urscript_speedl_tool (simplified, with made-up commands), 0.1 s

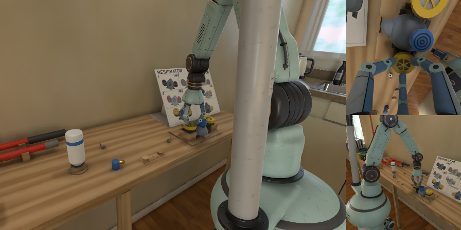R 106 353 797, 0 100 0, 49 0 -87, 39, tips 0 -28 147, 23 14 148, -25 13 148. Base. Camera 438, 3 38 92, 100 -8 0

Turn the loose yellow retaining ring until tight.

speedl(in_tool([-0.005, 0.002, -0.058, 0.02, -0.03, -1.00]), a=5)
rq_move(68)
set_thumb([0.000, -0.044, -0.005])
set_index([0.037, 0.016, -0.006])
set_middle([-0.033, 0.030, -0.005])
set_base([0.000, 0.000, 0.00])
